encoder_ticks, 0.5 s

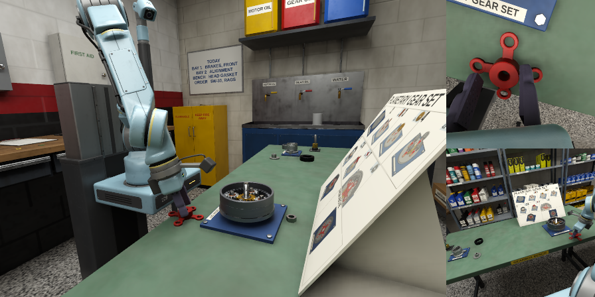R joints 62 31 26 124 2 25 98, 415 -250 28, 26 14 -96, 47 -88 0, 46. Torso joints 495. Camera 698 -627 256, -42 88 -20, 90 42 -3
2757,2405,2339,3457,2067,2329,3160,46,495

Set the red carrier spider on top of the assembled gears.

2755,2411,2337,3461,2070,2317,3161,6,495
